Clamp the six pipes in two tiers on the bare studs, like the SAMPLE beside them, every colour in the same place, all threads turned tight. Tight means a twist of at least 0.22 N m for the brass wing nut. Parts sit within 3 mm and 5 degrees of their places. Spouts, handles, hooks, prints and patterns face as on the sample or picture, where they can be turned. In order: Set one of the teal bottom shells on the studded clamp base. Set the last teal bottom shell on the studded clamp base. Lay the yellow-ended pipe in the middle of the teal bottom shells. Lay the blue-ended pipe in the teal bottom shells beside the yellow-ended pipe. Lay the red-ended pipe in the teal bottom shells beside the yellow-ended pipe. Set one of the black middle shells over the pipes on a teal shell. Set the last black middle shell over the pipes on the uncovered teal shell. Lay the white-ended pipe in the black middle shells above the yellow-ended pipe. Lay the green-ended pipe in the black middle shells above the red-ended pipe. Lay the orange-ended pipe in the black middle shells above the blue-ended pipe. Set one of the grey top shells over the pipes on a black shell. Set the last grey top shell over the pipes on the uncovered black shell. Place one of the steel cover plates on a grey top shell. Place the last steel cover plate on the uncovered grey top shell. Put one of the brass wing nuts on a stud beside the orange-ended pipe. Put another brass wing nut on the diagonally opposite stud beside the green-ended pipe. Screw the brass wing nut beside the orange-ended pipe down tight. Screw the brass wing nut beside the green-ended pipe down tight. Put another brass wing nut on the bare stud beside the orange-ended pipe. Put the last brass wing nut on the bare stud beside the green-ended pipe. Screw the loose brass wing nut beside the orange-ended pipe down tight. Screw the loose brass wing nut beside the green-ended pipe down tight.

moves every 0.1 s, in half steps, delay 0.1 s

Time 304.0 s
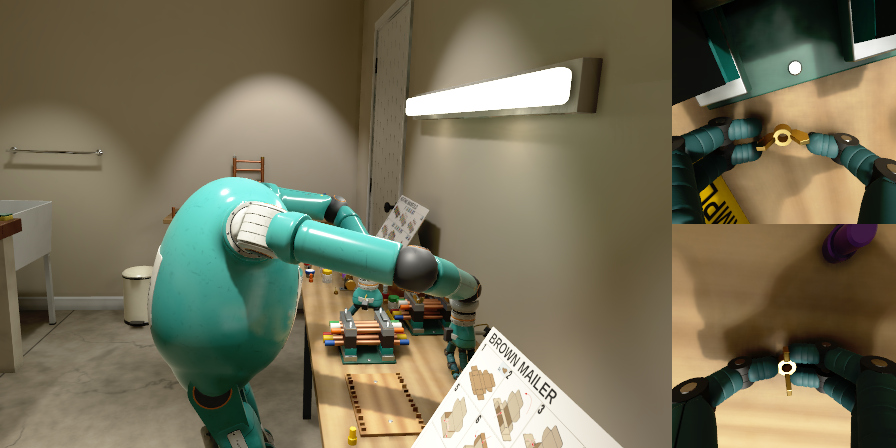C511 R583649542500600500526500403007t500487628i512510629m488511630e542564487 L529648606500600500402500522036t500527629i512474630m488474630e502565672

hold
L500502500t500497500i500505500m500505500
Li500505500m500505500
Lt500498500
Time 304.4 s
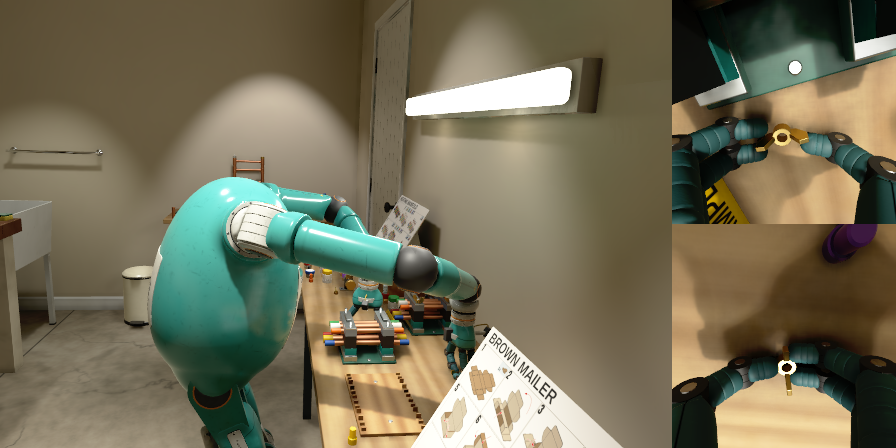C511 R583649542500600500526500403006t500487628i512510630m488511630e542564487 L529648606500600500402500522025t500522629i512480630m488480630e502565672

Lt500497500i500504500m500504500
Lt500497500i500504500m500504500
Lt500496500i500504500m500504500
Lt500496500i500504500m500504500
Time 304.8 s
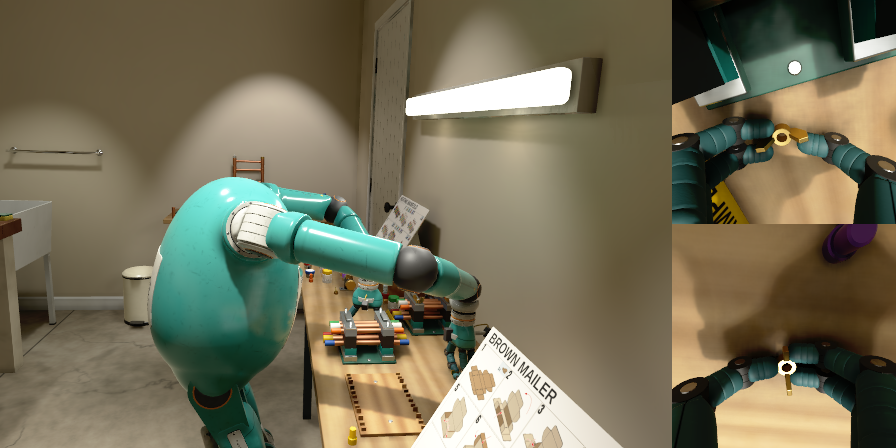C511 R583649542500600500526500403006t500487628i512510630m488511630e542564487 L528648606500600500402500522018t500519629i512484630m488484630e502565672

Lt500496500i500504500m500504500
Lt500496500i500504500m500504500
Lt500501500i500499500m500504500
Li500499500m500504500
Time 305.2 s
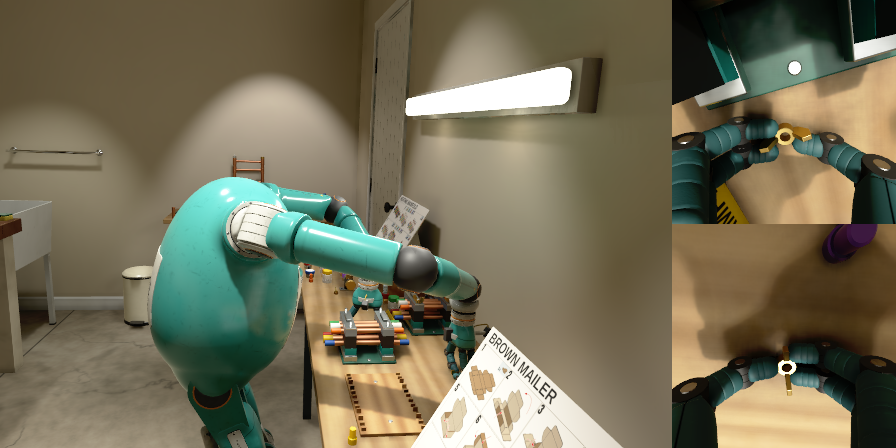C511 R583649542500600500526500403006t500487628i512510630m488511630e542564487 L528648606500600500402500522010t500515630i512487630m488489630e502565672

Lm500504500
Lm500504500
Lm500504500
Lt500496499i500502500m500501500
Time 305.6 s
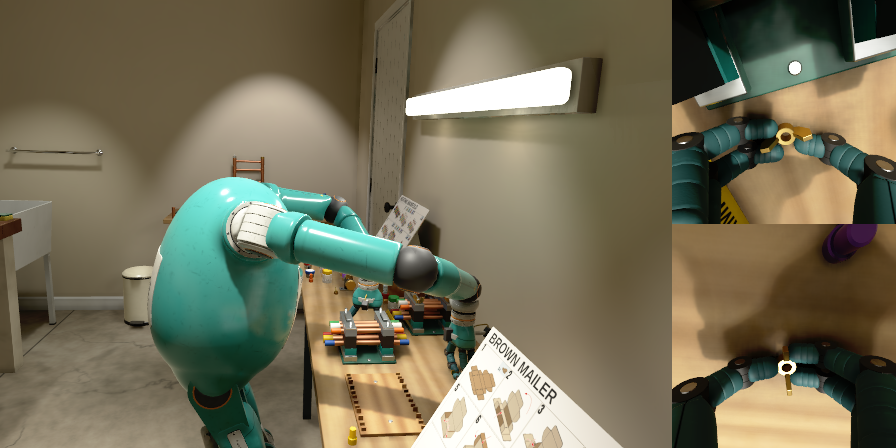C511 R583649542500600500526500403006t500487628i512510630m488511630e542564487 L528648606500600500402500522010t500517629i512487630m488493630e502565672

Lt500493498i500504499m500502499
Lt500491497i500506498m500503498
hold
R500500500 L502500501i500508497m500503498
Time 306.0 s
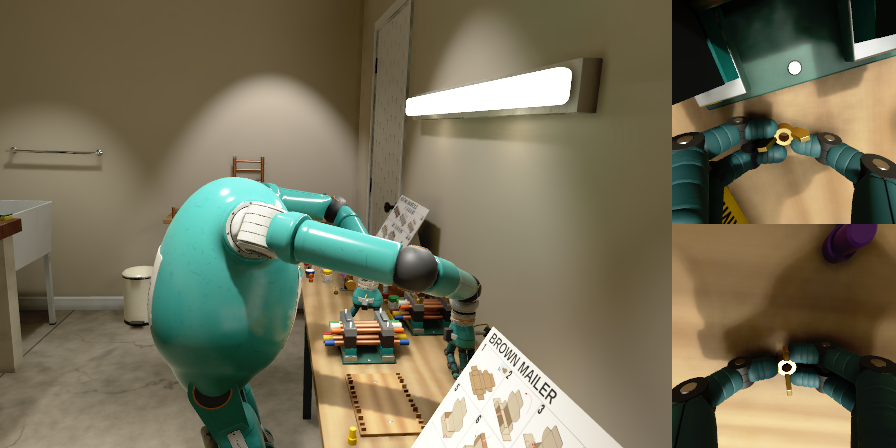C511 R583649542500600500526500403006t500487628i512510630m488511630e542564487 L528648606500600500402500522005t500514629i512487630m488496629e502565672

R500494500 L502492501
R500482500 L502480500t500493496m500502499
R494462501500496498500 L498456499500498500500t500496498i500507497m500500501
R483448506500490498500 L495436495500492500500t500498499i500506498m500498502
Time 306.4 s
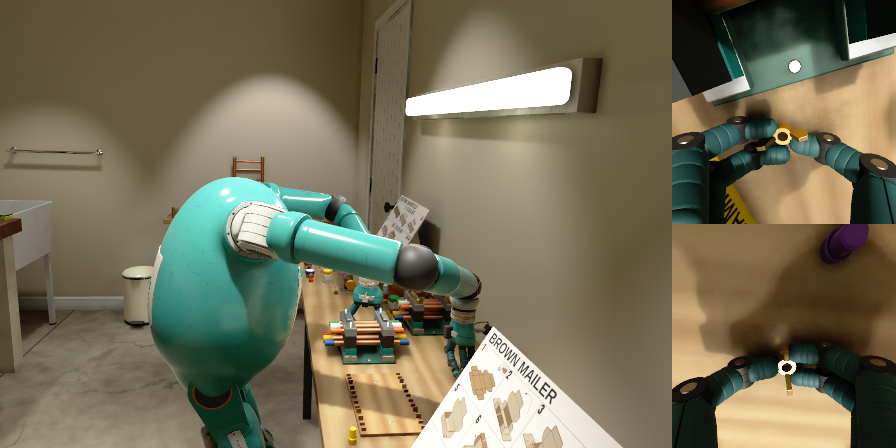C511 R583646542500600500527500404006t500487628i512510630m488511630e542563486 L529645606499600500402500522004t500513629i512486631m488498628e502564672

R462436513500470498500e498456482 L487428489500468500500i500506497
R441430520500450498500 L480428484502442500500
R431434522498438499500i500496498m500493496 L475438481502430500500
R429444523498432499500 L472448478502428500500t500497498i500506497
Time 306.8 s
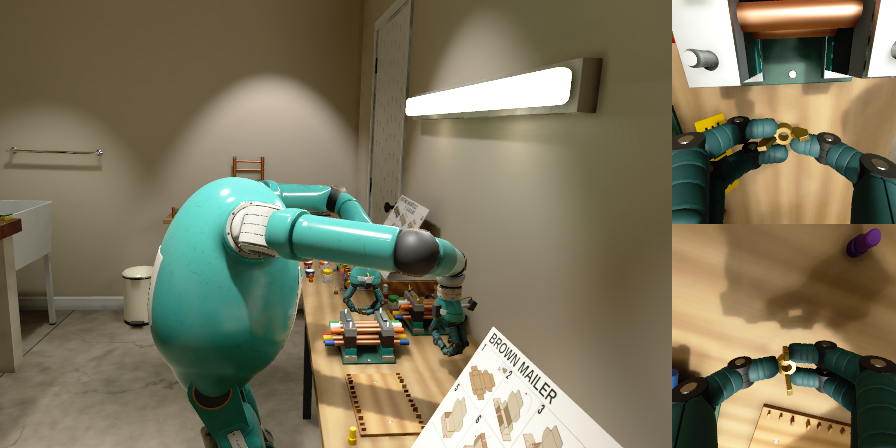C511 R573632546502600500552499414006t500487628i512510630m488511630e542554482 L525629604500600500400500492005t500514629i512487631m488496629e502556673

R432452524498432499500 L469458474502426500500t500496498m500501499
R430452525497432497500 L467464473501426498500t500495498i500507497e511480485
R424454526495432497500 L462468470500426498500t500495497i500508496m500502499e512480481
R421458529496436499500 L457470467500426500500t500494497m500502499
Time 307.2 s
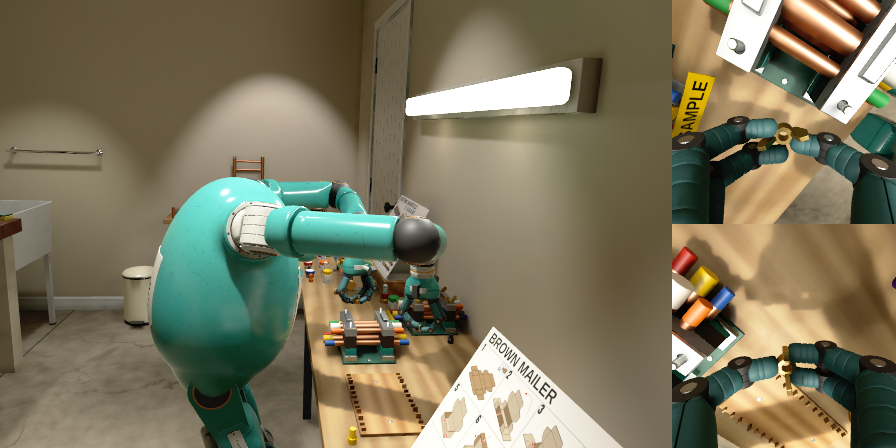C511 R560622551505600500584496446006t500487628i512510630m488511630e541548481 L519621599501600501416502446005t500513629i512487631m488497629e504552671

R421470529496448499500e507478521 L455474465500434500500i500509495
R428484525498464499500e508484525 L455480465500444498500
R451506518498482500500 L465496473502464500500t500493496i500510495m500502499
R475522508 L477510481500484500500t500494497i500509496m500501500
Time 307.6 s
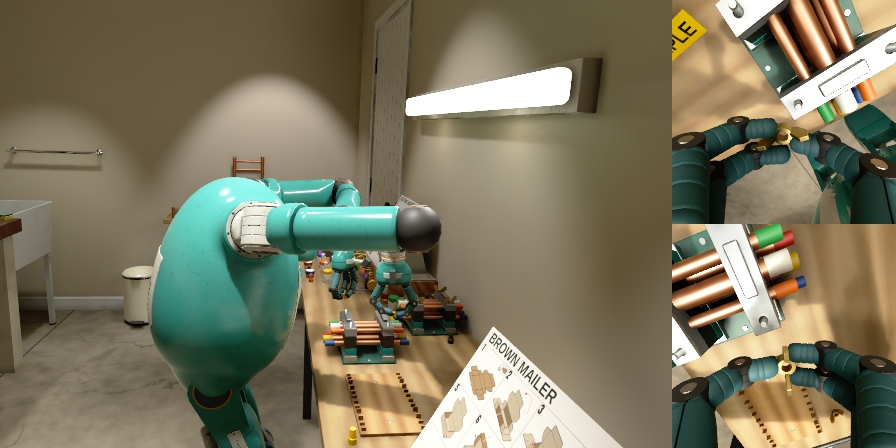C511 R541616557507600500599493485006t500487628i512510630m488511630e542543485 L508615591501600502454502411004t500513630i512487631m488499628e507549665

R493518504500500502500 L489512490t500496498i500508496m500499501
R499506502 Lt500497499i500507497m500498502
hold
L500500500
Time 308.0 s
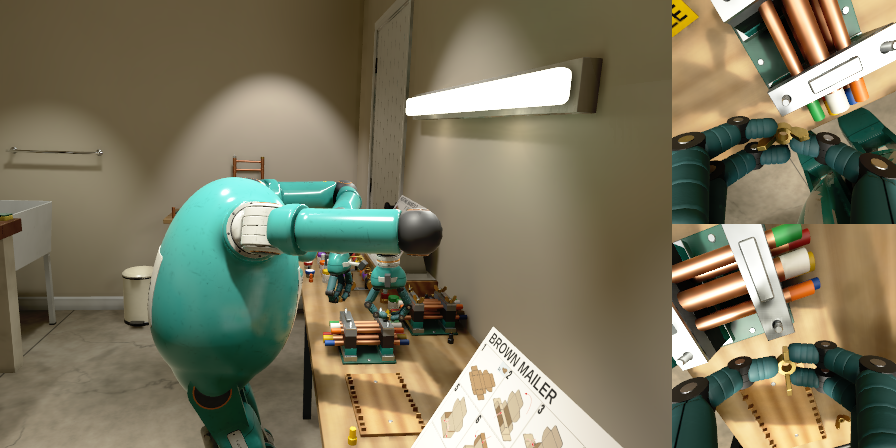C511 R539619558506600500599494486006t500487628i512510630m488511630e543545487 L506617589501600502457502410004t500513630i512487631m488498629e509550662

R500500502 L501500498m500499500
R501500514 L511502493
R500500527498500500500 L520504491502500500500
R501502529 L522504491
R502502524 L519504492
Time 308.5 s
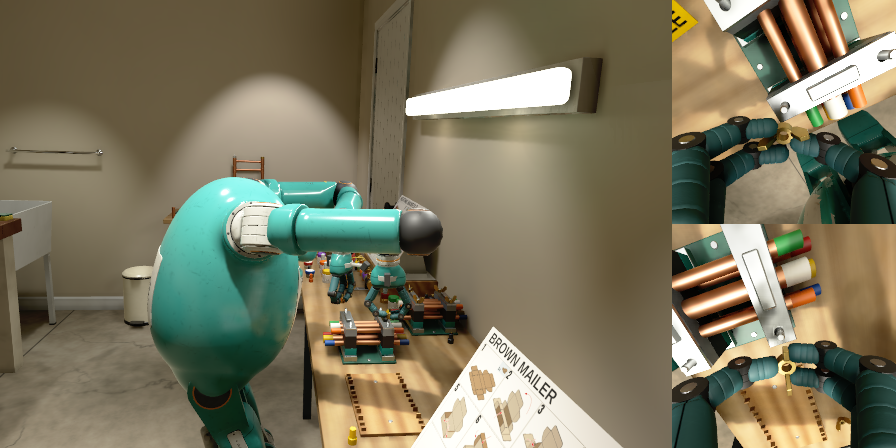C511 R539619560506600500599494486006t500487628i512510630m488511630e544545490 L508617588501600502457502410004t500513630i512487632m488497629e509551661

R501506514 L509508494
R499510504 L501512498
R500514500 L500514500
R500514500 L500514500
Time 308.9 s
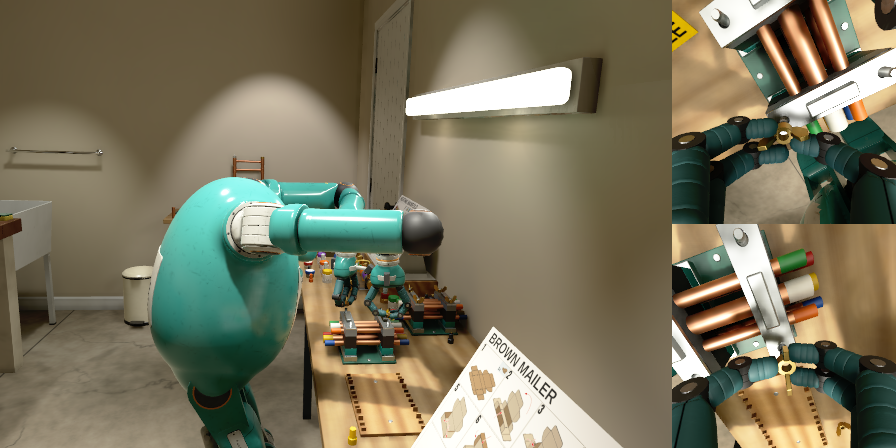C511 R540620564506600499599494486006t500487628i512510630m488511630e545547493 L511619587501600503457503410004t500513630i512487632m488497629e510552659

R500514500 L500514500
R500514500 L500512502
R500512500 L498510500
R500508500 L500508500
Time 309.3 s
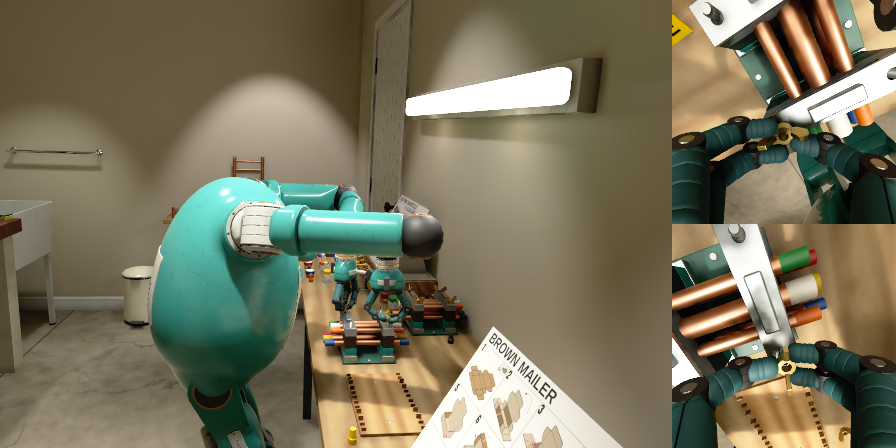C511 R540623564506600499599494486006t500487628i512510630m488511630e545549494 L511622587501600502457503410004t500513630i512487632m488497629e510554659

L500504500
Li500507496
R500500500
hold
Rt500503499i500497498m500494496 Lt500498499i500506497
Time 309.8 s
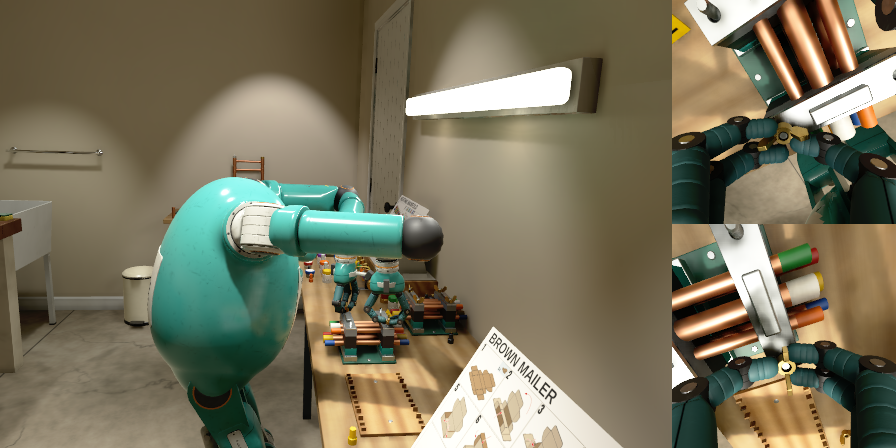C511 R540624564506600499599494486006t500487628i512510630m488511630e545549494 L511623587501600503457503410004t500513630i512487631m488497629e510554659

R500498500t500501500i500499500m500498499 Lt500499500i500502499
Rt500499500i500501500m500501500 L500498500t500501500i500499500m500499500
R502498500t500498500i500502500m500502500 Lt500502500i500498500m500497500
R502498500t500497500i500504500m500504500 L500498502t500504500i500497500m500496500
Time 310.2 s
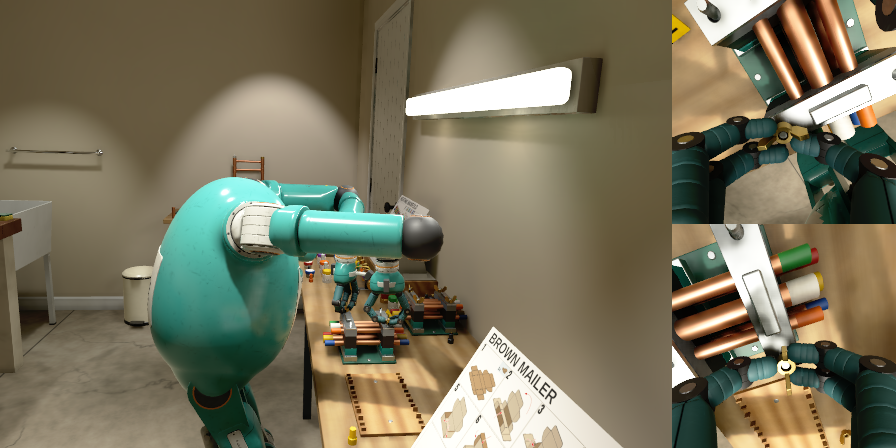C511 R539624564506600499599494486007t500486629i512510630m488512630e545549494 L511623587501600502457503410005t500514630i512486632m488497629e510554660

R502496500t500496500i500505500m500505500 Lt500505500i500496500m500495500
R502496500500500502500t500488500i500513500m500512500 L500496502t500512500i500489499m500483501
R500496502502500508500t500482502i500520503m500519503 L499496502497500503500t500517500i500482501m500477501
R500496502503500514500t500481508i500526514m500525513 L497498503493500504500t500518507i500476513m500470512
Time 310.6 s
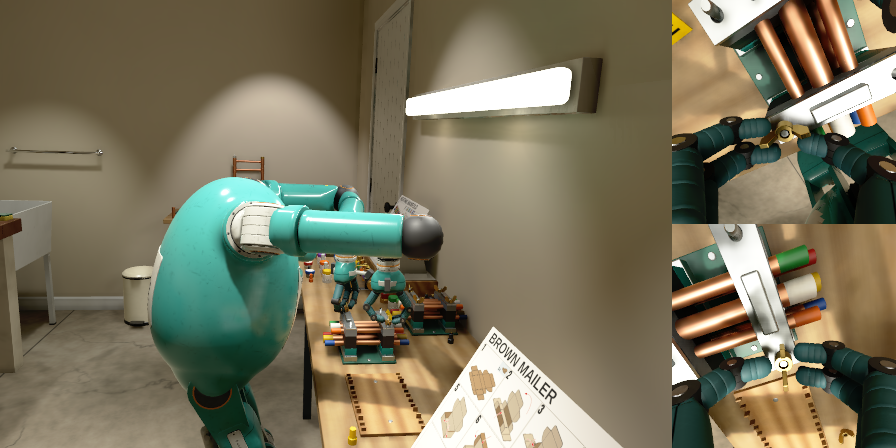C511 R540623564505600499599495486024t500478629i512519630m488520631e545549493 L511622587501600502457502410023t500523631i512479631m488487630e510554660

R503496503501500512500t500479515i500522515m500521515 L497500507493500504500t500521514i500478515m500476515
R505496503500500508500t500486513 L500498508t500514513i500487511
R507498503501500504500t500492508i500507505m500506505 L500496508498500500500t500508508i500495504m500493506
R507498503501500504500 L500496508496500501500m500495503
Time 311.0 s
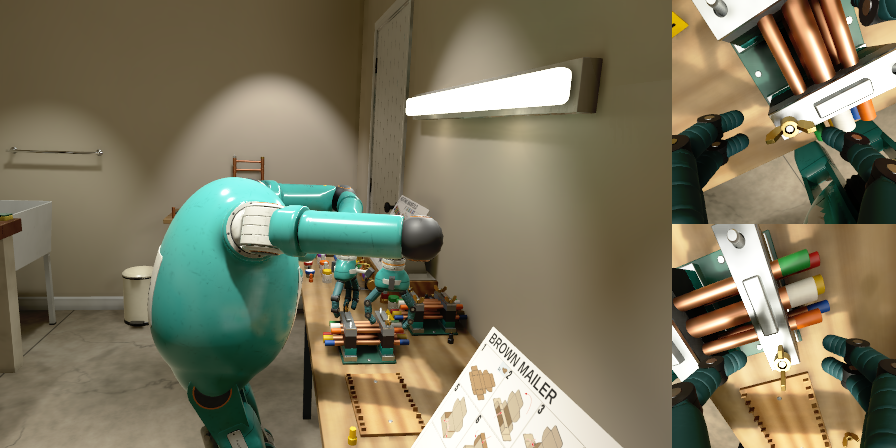C511 R541622565497600500599503486071t500456644i512544645m488544645e545549493 L511622589499600498457498410071t500545644i512455646m488459644e508555664

R507496503i500501501 L502498508
R507496503501500504500 L502498510497500503500
R507498503t500499500 L500498508
R509500502501500504500 L500500510496500501500t500501500
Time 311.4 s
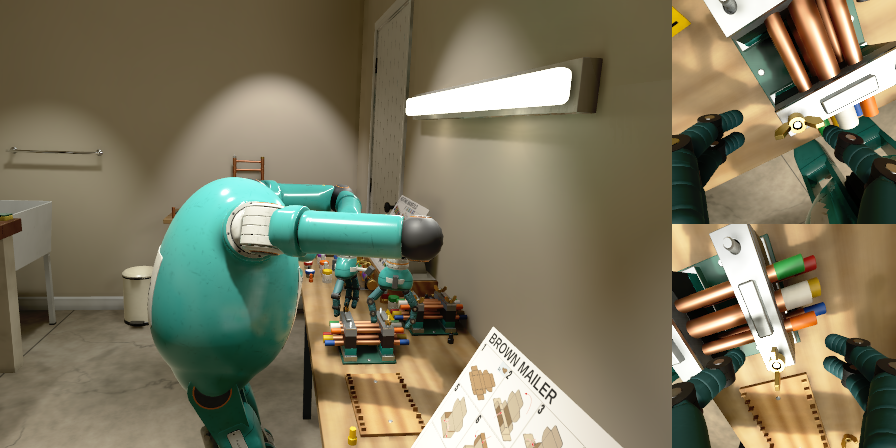C511 R542622565495600501599505486074t500455645i512546646m488545646e545549493 L511621591498600495457495410074t500546645i512454646m488454646e506555667

R511498502 L503498512
R513494501500500502500 L503494514498500500500
R515490501501500504500 L503490514497500503500
R515488501 L506488515
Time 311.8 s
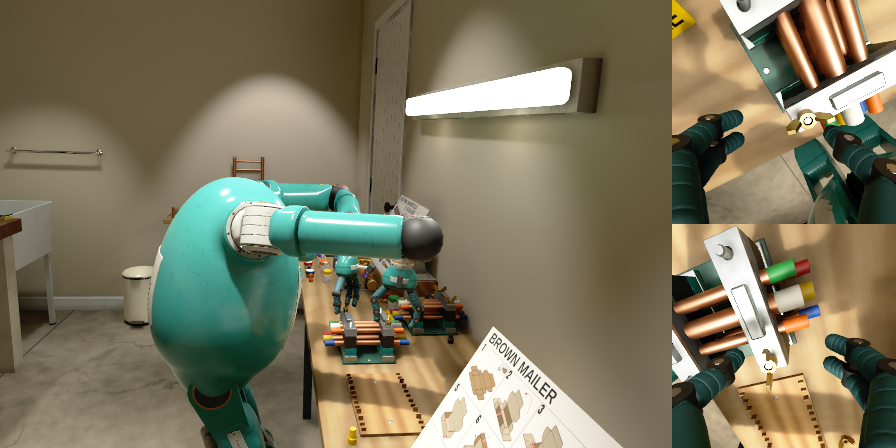C511 R545621566493600501599508486075t500454645i512546647m488545646e545549493 L511620593497600493457493410075t500546645i512455646m488454647e504554670

R513490501501500504500 L506490515499498502500
R513492501 L505492513498500500500
R508496500 L502496508498500500500
hold
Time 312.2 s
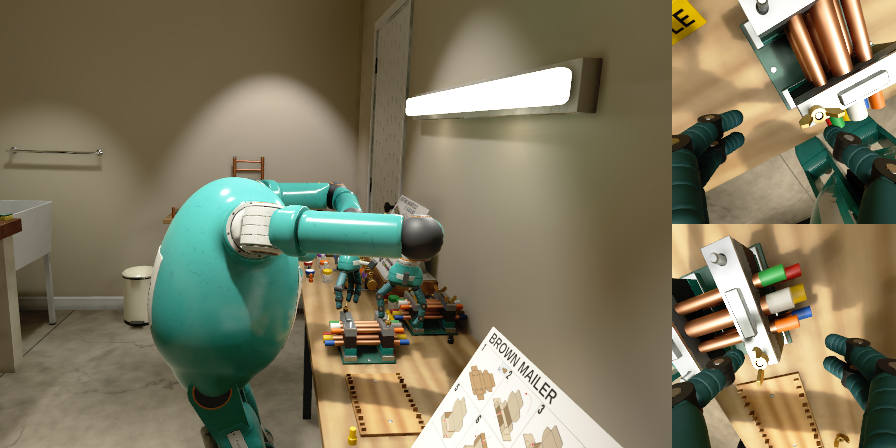C511 R547619566490600502598510486075t500454645i512546647m488545646e545549493 L512618596496600492457491410075t500546645i512455646m488454647e502553674

hold
L500500500
R502500500 L500500502
R510500506498502500500 L502500516
R521498511e504494518 L505498530
R531498509e503494514 L514498534498500500500
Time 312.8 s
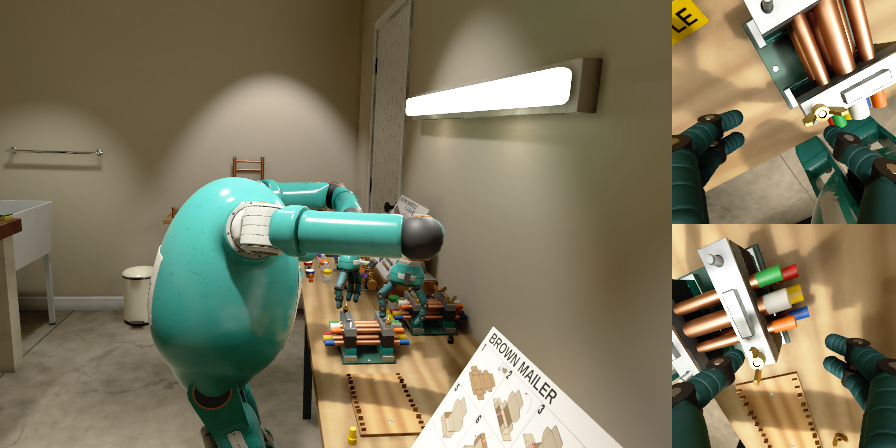C511 R548619566490600501598510485075t500454645i512546647m488545646e545549493 L512618597496600491458490410075t500546645i512455646m488454647e501553676

R539500501e501498506 L523500527
R537502483 L538500512
R527502465t500503500 L545500491
R501502452t500504500 L537500465
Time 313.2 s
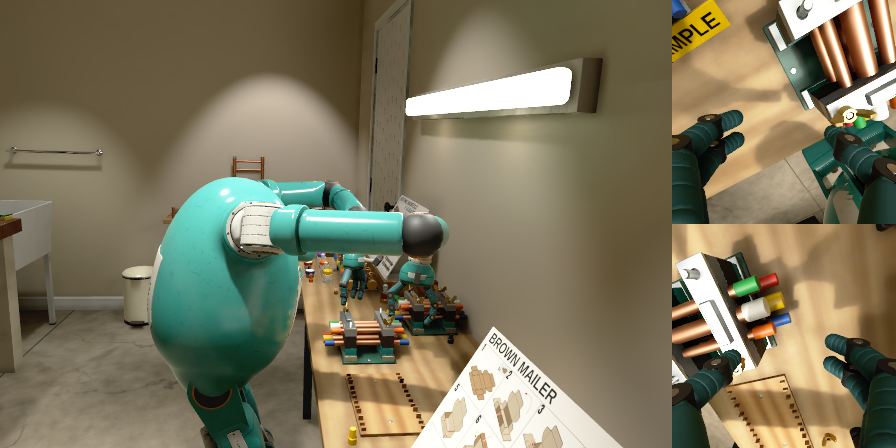C511 R556618566490600501598510485078t500451645i512546647m488545646e545548495 L517618603495599490457489410076t500547645i512455646m488454647e498553679

R474502453 L520500444
R453502468t500503500 L492500442
R444502489 L469500456
R453500517t500498501 L454500486t500504500
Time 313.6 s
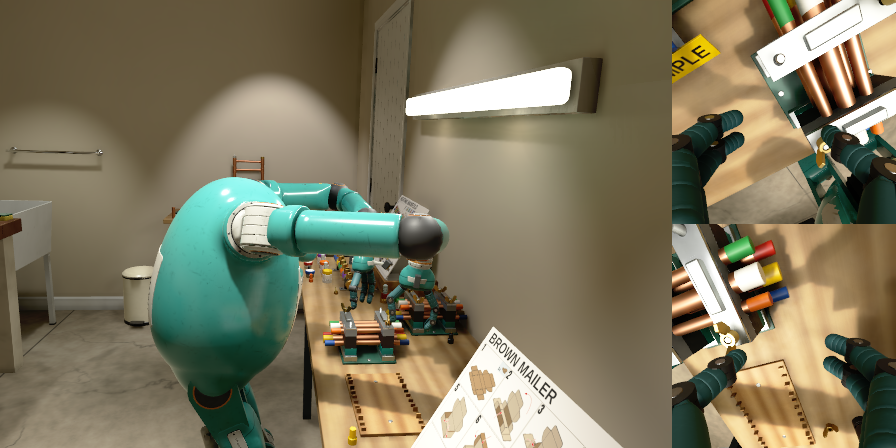C511 R553619558490600501598510484073t500456645i512546647m488545646e543547486 L522618595495599490457489410072t500544645i512455646m488454647e504554671

R470500540t500496501 L453500517e487492522
R501500549t500495501 L467502545e471490542
R529500546t500495500 L489502558t500502500
R548500528t500496500 L515502554
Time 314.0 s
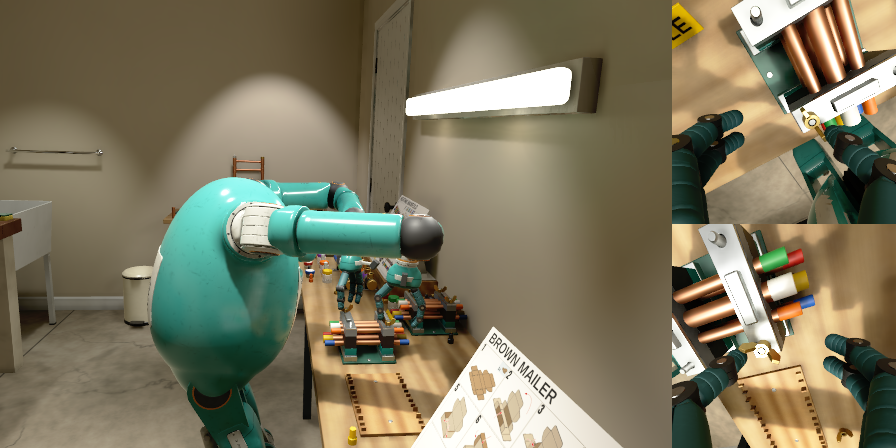C511 R546619564490600501598510485073t500455646i512546647m488545646e545548491 L513618595496599490458490410077t500548645i512455646m488454647e502553674

R554500504 L535502537
R542500478t500501500 L546500503t500496500
R523502460t500503500 L545500473t500495500
R493502452t500505499e487490456 L527500448t500495500
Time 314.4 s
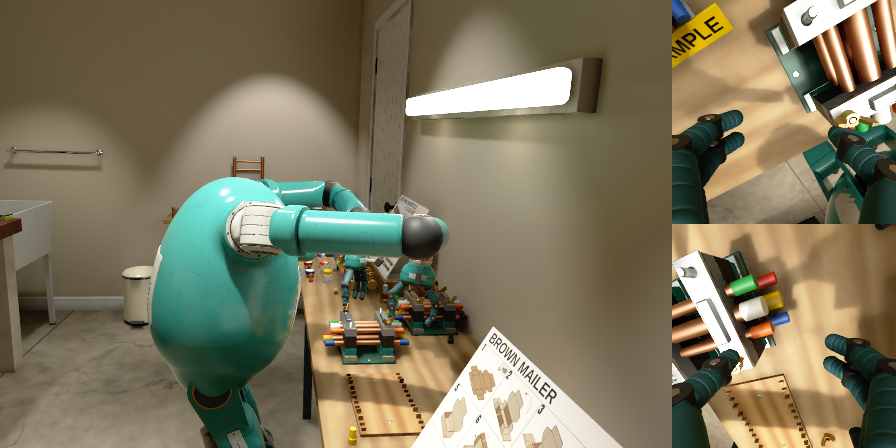C511 R555619567490599501598510485080t500449646i512546647m488545646e545549494 L517618603495599490458489410079t500551645i512455646m488454647e498553679

R467502454e485488454 L504500439
R448502473t500504500e489492470 L476500450
R442504497e498498490 L456500471
R457502525 L452500507t500504500
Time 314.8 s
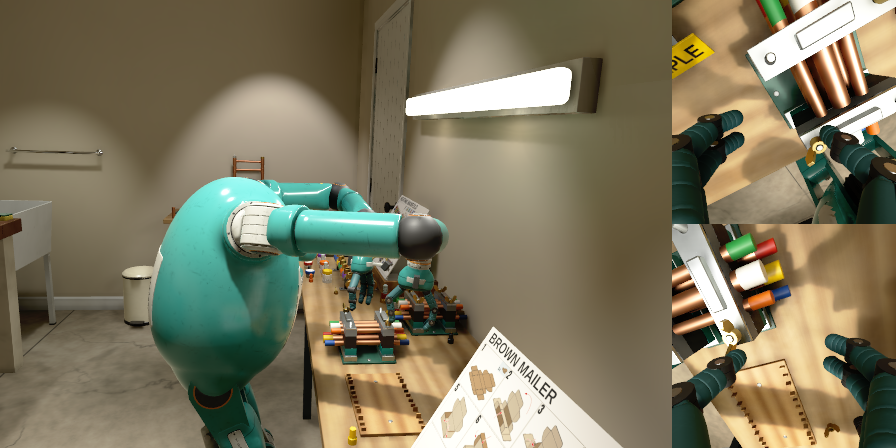C511 R551619558491600501598510484071t500457645i512546647m488545646e543547486 L520618592495599491458490410071t500543645i512455646m488454647e504553670

R480500544t500496500 L462500538t500505500
R512498549t500496500 L482500554
R536500541t500496500 L506502558t500502500
R552500519t500497500 L531502542t500499500
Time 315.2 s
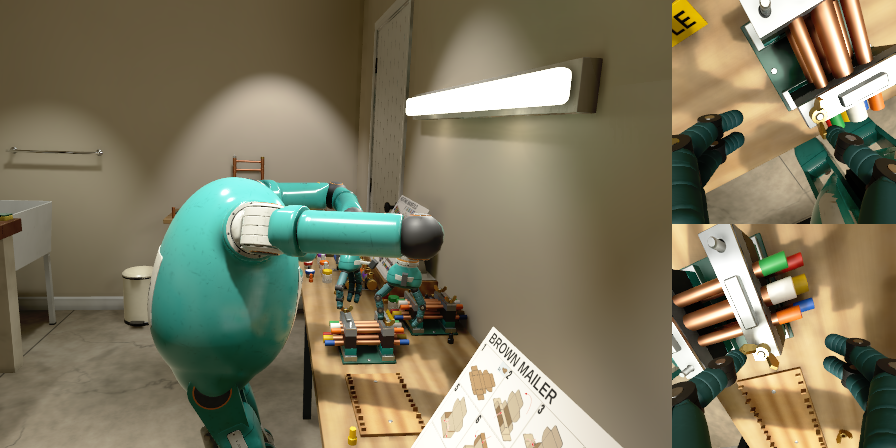C511 R547619565490600501598510485074t500455645i512546647m488545646e545548492 L513618597496599490458490410078t500549645i512455646m488454647e500553676

R554500495 L545500516t500497500
R536500471t500502500 L545500483t500495500
R514502454 L536500454
R483502453t500505500 L513500441t500496500
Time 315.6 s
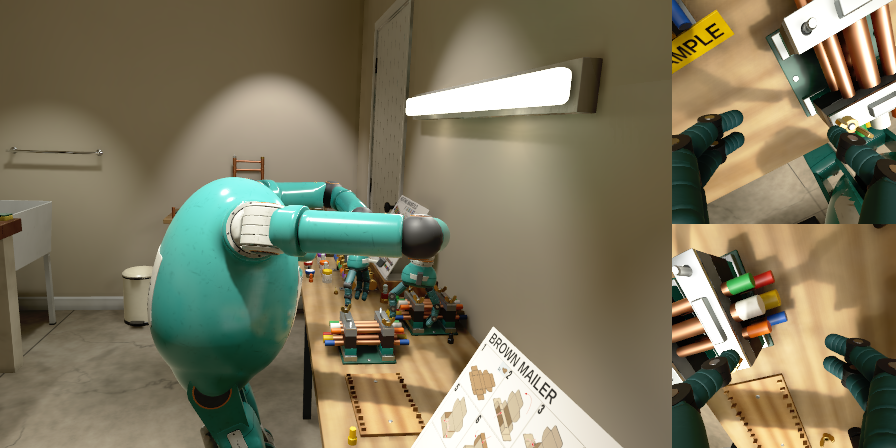C511 R556619565490599501598510485079t500449645i512546647m488545646e545549494 L520618602495599490457489410077t500549645i512455646m488454647e499553677

R460502460 L484500442e529496456
R446502482t500503500 L463500466t500502501
R445502509 L452500495t500503501
R463502533t500496500e508498527 L457502529t500504501
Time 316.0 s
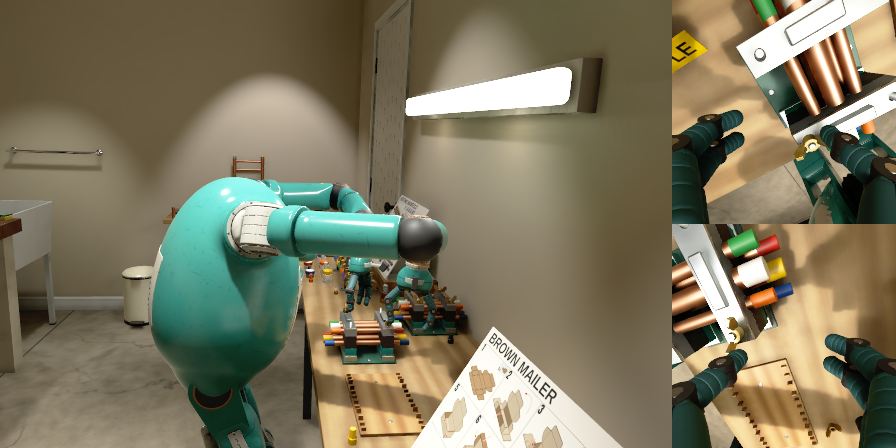C511 R552619558491600501598510484072t500457645i512546647m488545646e543548486 L520618592496599491458490410071t500543645i512455646m488454647e505553669

R489500548 L471502552t500504500
R519500547t500495500 L497500558t500503500
R543500535500500502500t500496501 L522502550
R554500512 L542500523t500498500
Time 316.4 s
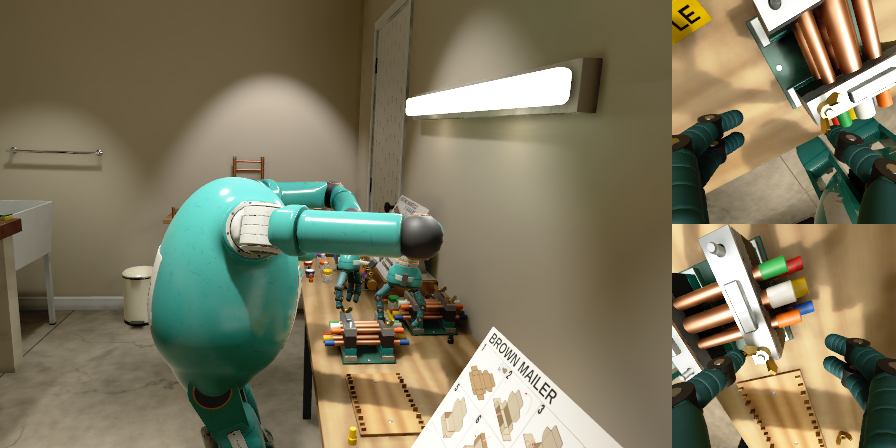C511 R547619565490600501598510485075t500454645i512546647m488545646e545549493 L513619600496599490458489410078t500550646i512455646m488454647e499553678

R551500488 L550500494t500496500
R531502464t500503500 L539500464
R505502452t500504500 L520500444t500496499
R475502455t500505500 L492500442
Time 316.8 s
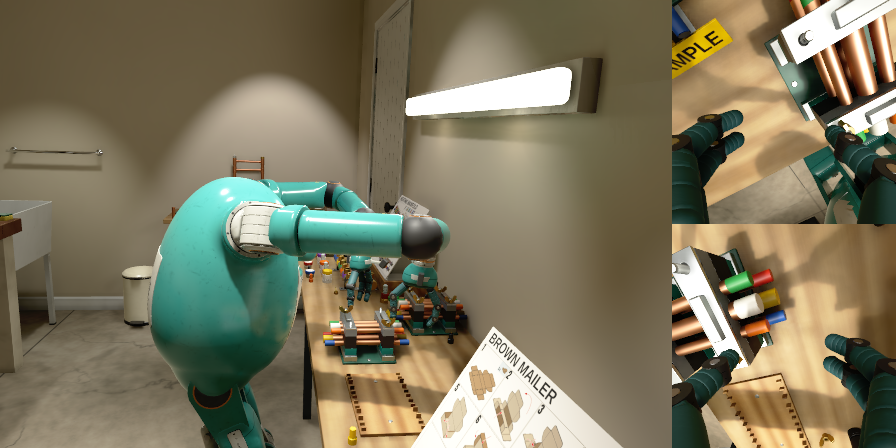C511 R557619564489599501598511485080t500449646i512546647m488545646e545549493 L521619600495599490457489410075t500546646i512455646m488454647e500553676

R452502464t500505500 L469500454
R444504482t500506500 L455500484t500504500
R446510498e503496503 L454500513
R465512517t500495500 L466500539t500505500
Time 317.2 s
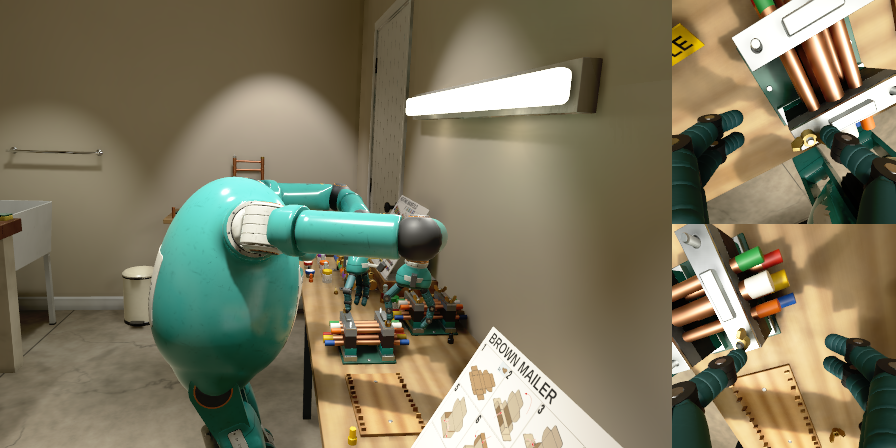C511 R550618561490599504598510483069t500460645i512546647m488545646e543548486 L517619592496599490458490410072t500543645i512455646m488454647e504554670

R489512533t500488501 L486500555
R519510537t500484502 L516500552t500501500
R542504529 L538500538t500498501
R547500507t500497500 L540498513t500496501e501490498
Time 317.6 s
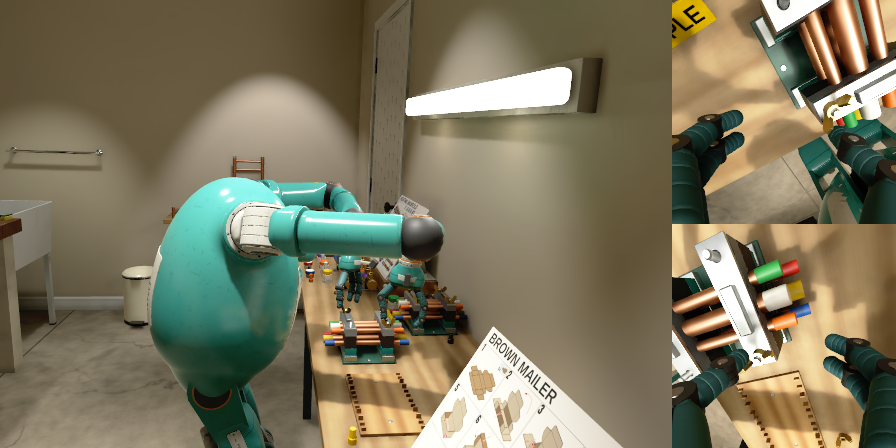C511 R548619565489599502598511484070t500458645i512546647m488545646e545549493 L513619600496599490458489410079t500551645i512455646m488454647e498554678

R535500492t500501500 L535498490t500494501e512492483
R519500483 L526500478t500494500
R504502483 L518500473t500494500
R499506478 L517502467
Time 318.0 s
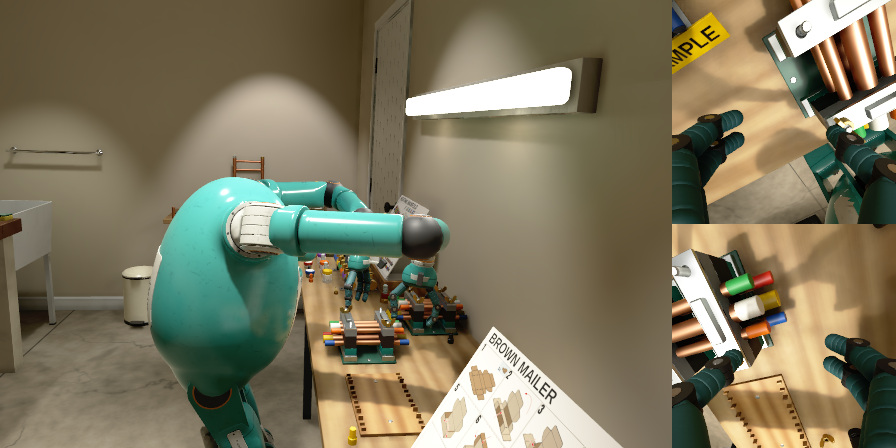C511 R556619566490599501598510485076t500452646i512546647m488545646e545549494 L519619601494599491456489411076t500548646i512455646m488454647e499553677

R499504471 L518504463
R497504470 L516504461t500503501
R494504475 L514504464t500508501
R493504479 L514506466t500514502
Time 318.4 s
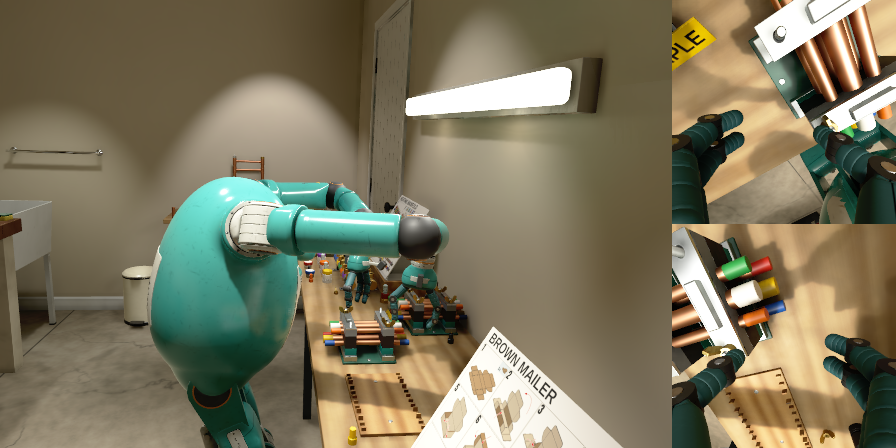C511 R556619562490599501598510485074t500454646i512546647m488545646e544549490 L518618597493599491454489412065t500536644i512455646m488454647e502553673

R496504484 L515506470t500519502
Lt500524502
R500502492t500498499 Lt500528502
Lt500532501
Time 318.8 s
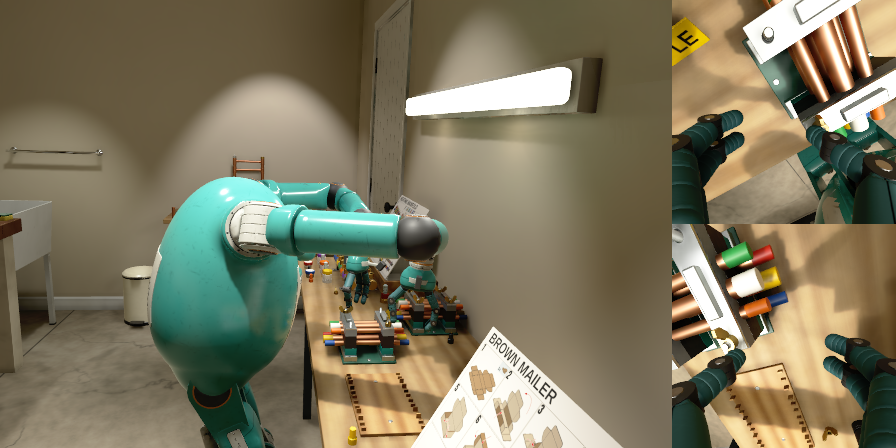C511 R554620560490599501598510485074t500455646i512546647m488545646e543549488 L518618595493599491455489412058t500529643i512455646m488454647e503553672

Rt500497499 Lt500535500
Rt500496500 L517506477t500538499
R492502492t500495500 L517506502t500539499
R479500489 L518504533t500540498
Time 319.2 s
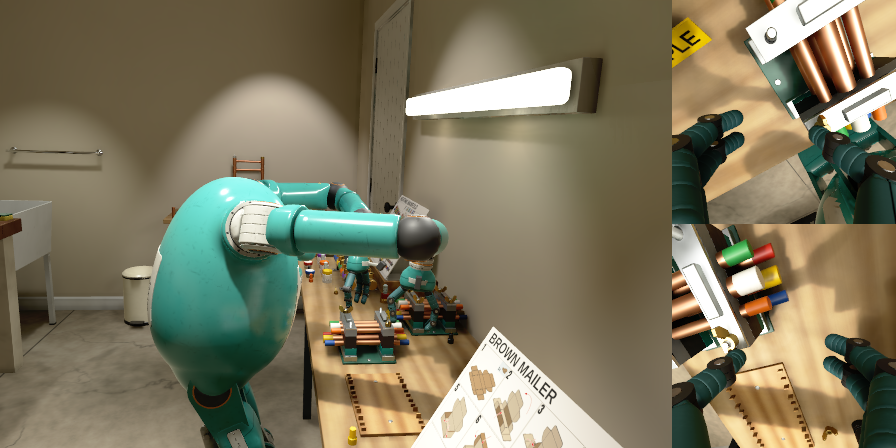C511 R554620559490599501598510485073t500456645i512546647m488545646e543549488 L518618596493599491455489411061t500532644i512455646m488454647e503553672

R473500490 L515504519t500536496
R472500496t500494500 L511502485
R473502500t500493501 L508500463t500518496
R474504504t500490501 L507500451t500517497
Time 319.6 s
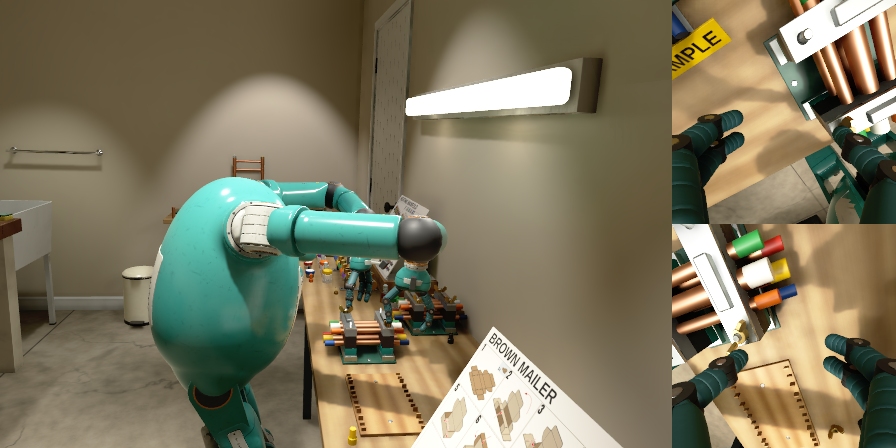C511 R550619558490600501598510484070t500459645i512546647m488545646e543548486 L520619601494599491456490411083t500554645i512455646m488454647e500553676

R481506507t500486501 L506502447t500517497
R488508511t500482501 L505504450
R492508520t500479500 L506504455t500525498
R494508528t500477500 L507504459t500530498
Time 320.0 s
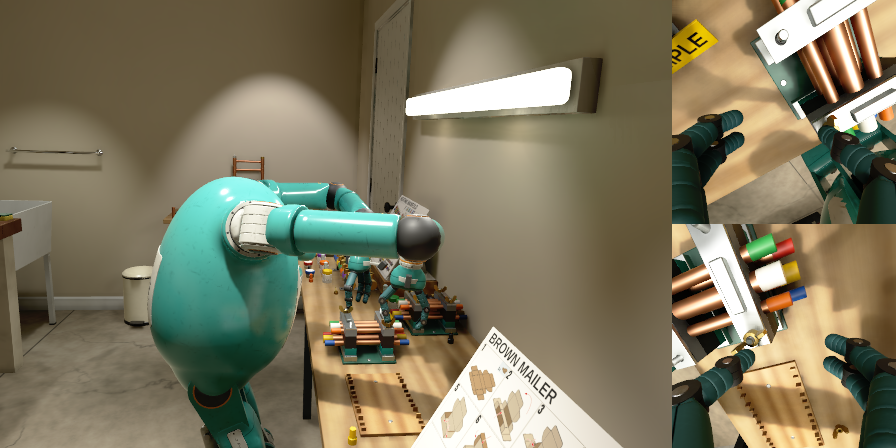C511 R548619560490599500598510485064t500464645i512546647m488545646e543548487 L519619597493599491454489412067t500539644i512455646m488454647e502553673

R498508533t500475499 L508506463t500533498
R501508537t500474499 Lt500537498
R500506535t500475499 Lt500541498
R501504537t500475498 Lt500543498
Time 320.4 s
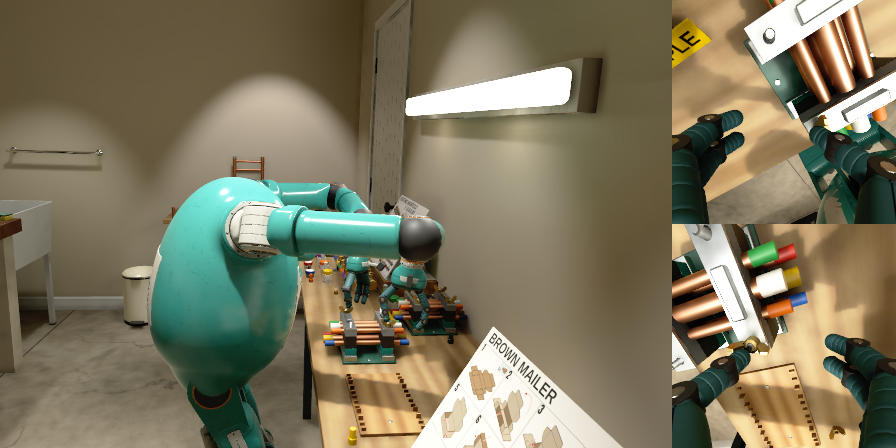C511 R549620561489599498599511487070t500459645i512546647m488545646e544549491 L518618595493599492455490411061t500532643i512455646m488454647e503553672

Rt500475498 Lt500546497
Rt500476498 Lt500547496
R494504534 Lt500548495
Rt500477498 Lt500548494
